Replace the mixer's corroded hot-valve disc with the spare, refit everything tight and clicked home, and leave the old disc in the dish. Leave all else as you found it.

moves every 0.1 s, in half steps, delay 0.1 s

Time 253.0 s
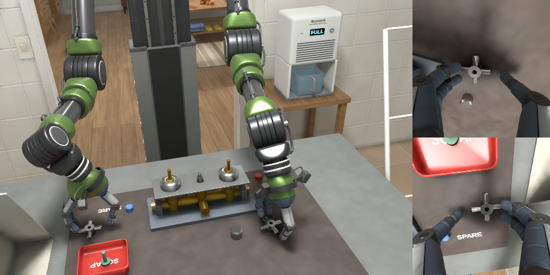C530 R426659426492600498402492480064t500459645i512540647m488541647e412595510 L536660421497600508539509408065t500541646i512459646m488460647e524583517

R500512504 L500512504
hold
hold
hold
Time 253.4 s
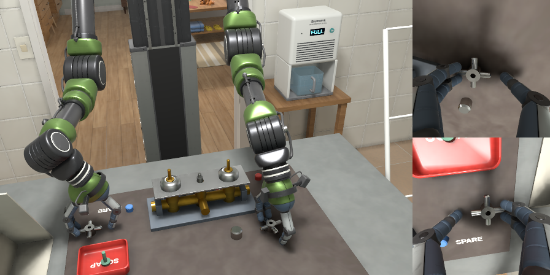C530 R426662426492600498402492480064t500459645i512540647m488541647e412595509 L536662421497600508539508408065t500541646i512459646m488460647e524582516

Rt500508500i500492500m500492500 Lt500492500i500509500m500508500
Rt500512500i500488500m500488500 Lt500488500i500512500m500512500
Rt500512500i500488500m500488500 Lt500488500i500512500m500512500
Rt500512500i500488500m500488500 Lt500488500i500512500m500512500
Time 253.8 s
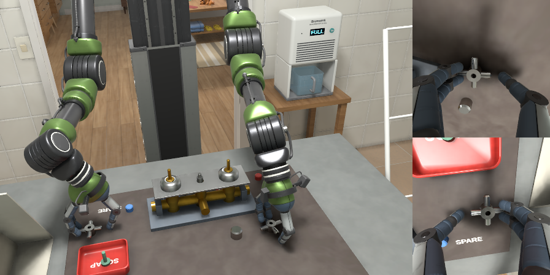C530 R426662426492600498402491480054t500465646i512535647m488536647e412595510 L536662421497600508539508408054t500536646i512464646m488464647e524582516

Rt500512500i500487500m500488500 Lt500487500i500512500m500513500
Rt500502500i500498500m500498500 Lt500494500i500512500m500511500
Rt500506497i500496498m500496498 Lt500496498i500501499m500502499
Rt500513495i500491497m500492497 Lt500490496i500505498m500506497
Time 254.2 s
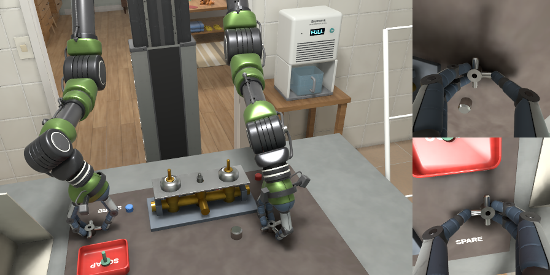C530 R426662426492600498402491480034t500474646i512525647m488525647e412595509 L536662421497600508539508408033t500526647i512474647m488476648e524582516

Rt500517494i500487496m500488496 Lt500482492i500509496m500510495
Ri500487496 Li500512496m500512495
Rt500516494i500485495m500486496 Lt500482494i500514496m500515496
Lt500484495i500515496
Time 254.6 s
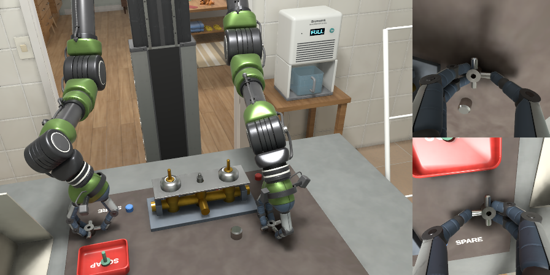C530 R426662426492600498402492480031t500477644i512525646m488525646e412595510 L536663421497600508539508408031t500523644i512474646m488475646e524582516

Rt500516495i500485496
hold
hold
hold
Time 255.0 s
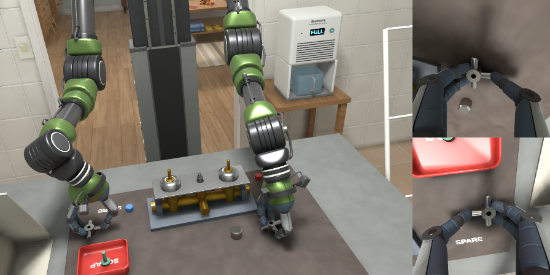C530 R426662426492600498402492480031t500477644i512525646m488525646e412595510 L536663421497600508539508408031t500523644i512474646m488476646e524582516

hold
L502496504
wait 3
R500494502 L500494504
R502486502 L498486504
R508466504 L496464508
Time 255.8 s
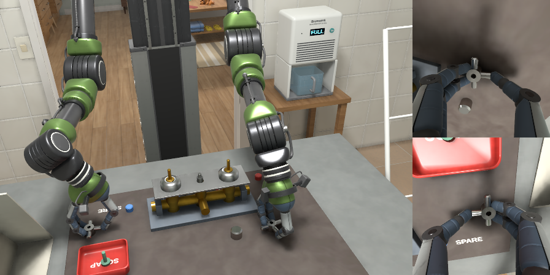C530 R426662426492600498402492480031t500477644i512525646m488525646e412595510 L536662421497600508539508408031t500523644i512474646m488476646e524582516

R520448509500498500500 L489440514
R541434518500494500500 L475420529500504500500
R565426527500490500500 L462408544500506500500
R583422533500488500500 L452402556500508500500
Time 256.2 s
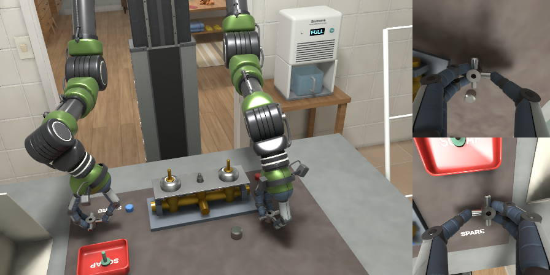C530 R429655426492600498403492479031t500477644i512525646m488525646e413595511 L534654423497600508539508408031t500523644i512474646m488476646e523586521

R593420538500486500500 L447398562502508502500
R597420538500486500500 L443400564502508502500
R599420538500484500500 L441404566502508500500
R599420538502484500500 L439414568502508500500
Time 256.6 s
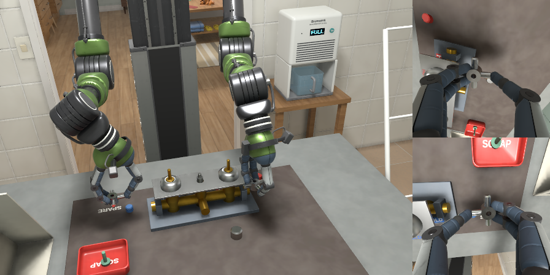C530 R445641432492600497405491471031t500477644i512525646m488525646e418597514 L525636433497600507534508406031t500523644i512474646m488476646e520593531

R599422538502486500500 L439426568502508500500
R599430538500486500500 L446454560502508500500
R597440538500488500500 L456480546502506500500
R583460533500488500500 L473508531
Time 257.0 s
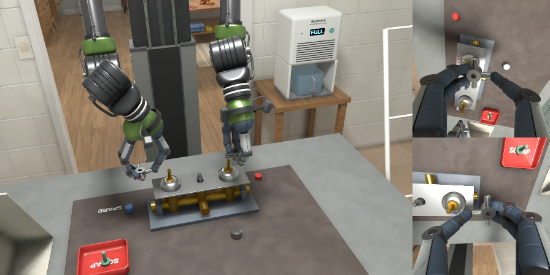C530 R460629438492600497407491464031t500477644i512525646m488525646e425595513 L516624443498600507530508405031t500523644i512474646m488476646e516597538

R565482525500490498500 L485524517502502502500
R541508518 L494522508
R524522511502496498500
R508520506
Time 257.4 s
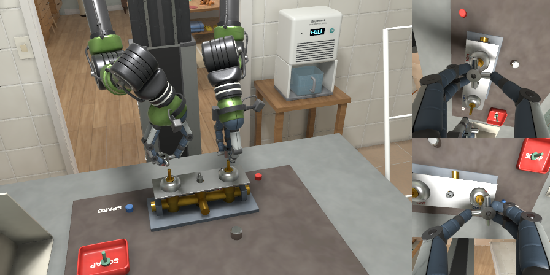C530 R475624443492600496410491457031t500477644i512525646m488524646e430594513 L511626448498600508528509404031t500523644i512474646m488476646e515598541

R502510504500498500500
hold
hold
hold
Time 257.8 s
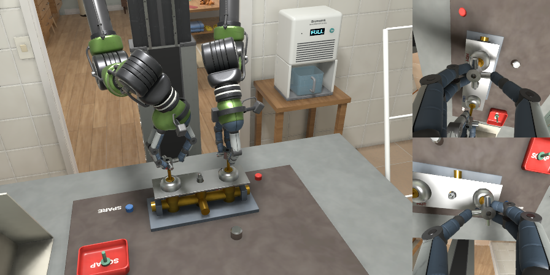C530 R476626444492600496411491456031t500477644i512525646m488524646e431595514 L511626448497600508528509404031t500523644i512474646m488476646e515598541

R500504502 L504504500
R502508500 L506508500
R502510502 L506510500
R500508502 L502508500
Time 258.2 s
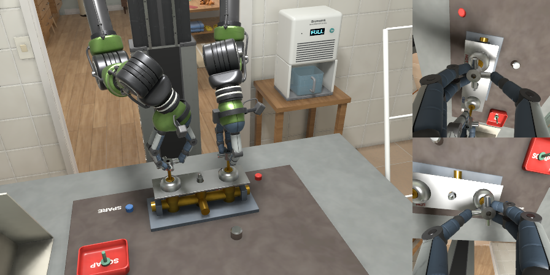C530 R476627444492600496411491456031t500477644i512525646m488524646e431595514 L511627447497600509528509404031t500523644i512474646m488476646e516598541

R500508504 L500508502
R498508502 L500508502
L500506504
Lt500484495m500515495
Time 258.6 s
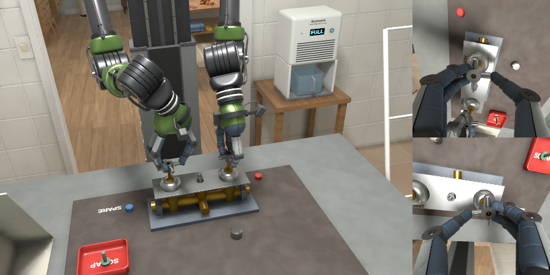C530 R476629444492600496411491456031t500477644i512525646m488524646e430595514 L512629447497600508528509404031t500523644i512474646m488476646e516599541

hold
hold
R500498502
hold
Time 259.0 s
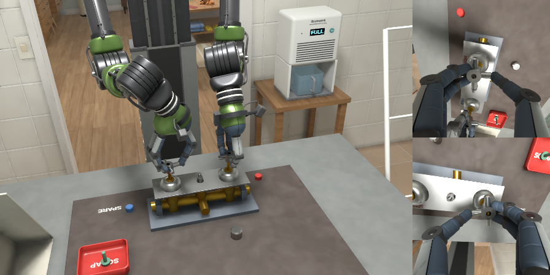C530 R476629444492600496411491456031t500476644i512525646m488524646e430595514 L512629447497600508528509404031t500524645i512475646m488476646e516599541

L498498504
L498494504
L498494504498500496500
L498496502498500494500
L496498502
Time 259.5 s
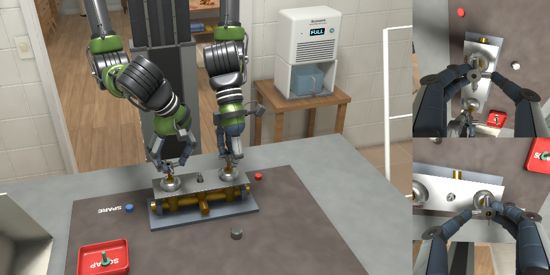C530 R476629443492600496411491456031t500476644i512525646m488524646e430595514 L511628447498600508528509404031t500524645i512475646m488476646e516599542

L498502502
L498506504
L500508504
hold
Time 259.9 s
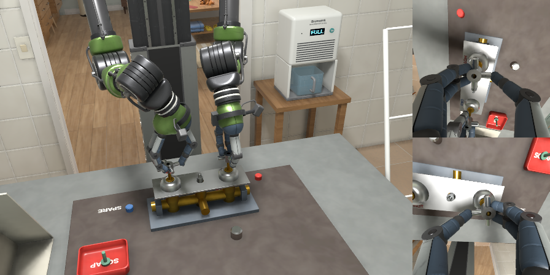C530 R476629444492600496411491456031t500476644i512525646m488524646e430595514 L511629447500600508528508404031t500524645i512475646m488476646e515599542

hold
hold
R500516502 L500516502
R500532502 L500530502
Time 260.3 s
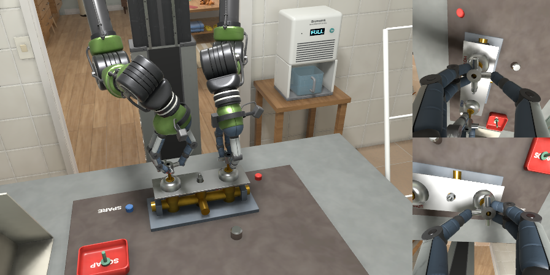C530 R476629444492600496411491456031t500476645i512525646m488524646e430595514 L511630447500600508528508404031t500524645i512475646m488476646e515599542

R500538502 L500536502
R500528502 L500528502
R500516502
hold
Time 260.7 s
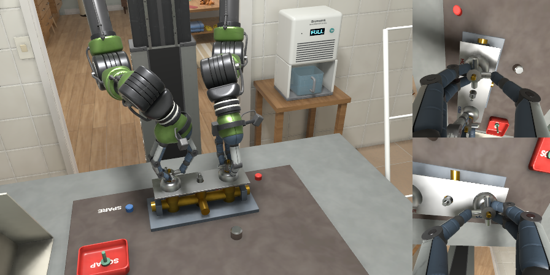C530 R476635444492600496411491456031t500476645i512525646m488524646e430596515 L511635447500600508528508404031t500524645i512475646m488476646e515599543

hold
Rt500512497i500489497m500490498 L500502502t500488497i500511497m500510497
Rt500504499i500496499m500496499 Lt500496499i500504499m500504499
Rt500499500i500501500m500501500 Lt500501500i500499500m500499500
